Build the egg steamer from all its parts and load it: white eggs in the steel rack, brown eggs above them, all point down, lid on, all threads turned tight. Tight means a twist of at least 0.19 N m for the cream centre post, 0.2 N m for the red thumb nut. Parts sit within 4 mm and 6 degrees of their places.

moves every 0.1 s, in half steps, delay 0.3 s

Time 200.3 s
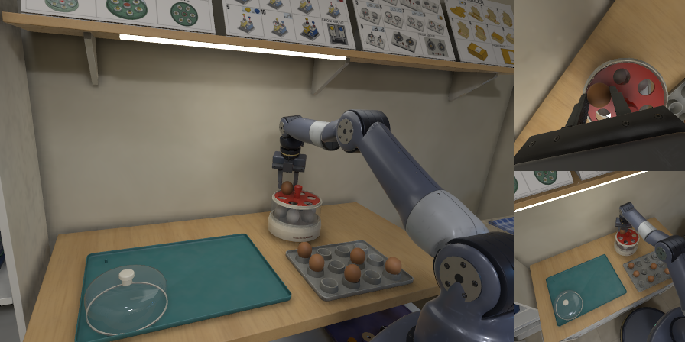C518 R534601522504598521598500480041e564530433

R501498498
R502478497
R502444497
R513428482499498502500
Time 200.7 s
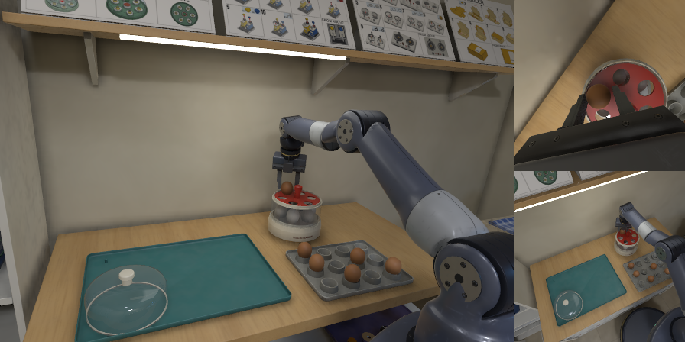C518 R534602522505598521598500480049e564530433

R535438456497494501500
R553466436496492500506
R561502422495492501500
R563530419495492501500
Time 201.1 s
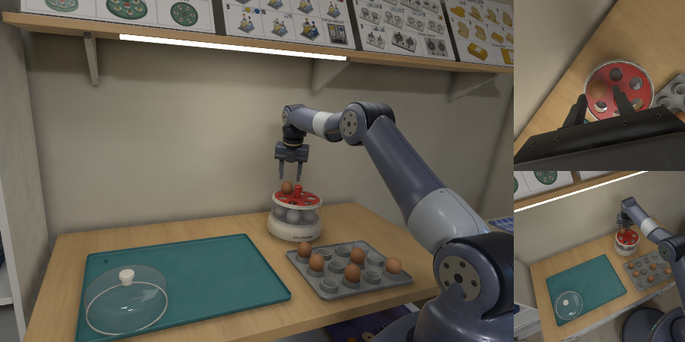C518 R536591520504598520598500481049e565526431

R567536416493490500500
R566536418494490499500
R567538416494490499500
R565536415495490501500
